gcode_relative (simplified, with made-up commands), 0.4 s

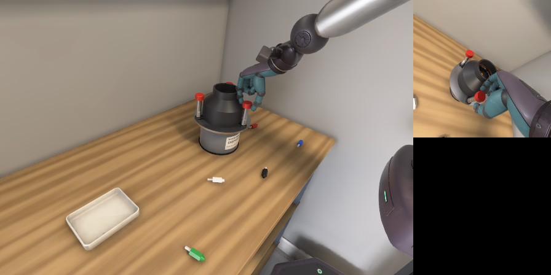R 521 -19 193, -1 0 -100, 95 -31 -1, 20, tips 15 23 124, 15 71 125, 6 44 73, -10 40 65, -22 39 59. Base. Camera 307 546 483, 42 -70 -58, -82 -56 8

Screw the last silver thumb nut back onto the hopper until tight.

G91 G1 X0.1 Y-1.2 Z-0.3 A-0.1 B0.1 C15.6 S20.7
M100 (middle) 0.1 -0.2 1.2
